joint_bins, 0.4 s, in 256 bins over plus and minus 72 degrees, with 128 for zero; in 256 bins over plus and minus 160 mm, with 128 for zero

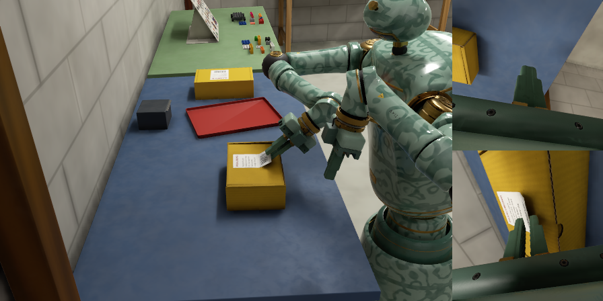R joints 105 5 -99 124 95 -140 81, 474 16 104, 76 -3 -65, -65 3 -76, 8. L joints 129 81 -80 142 148 -124 106, 375 307 213, 26 0 -97, 0 100 0, 0. Torso joints 188. Base. Camera 600 1154 768, 0 -87 -50, -100 2 -5

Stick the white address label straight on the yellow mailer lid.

130 127 127 129 131 127 131 21 128 128 128 128 128 128 128 0 128 128 128 128
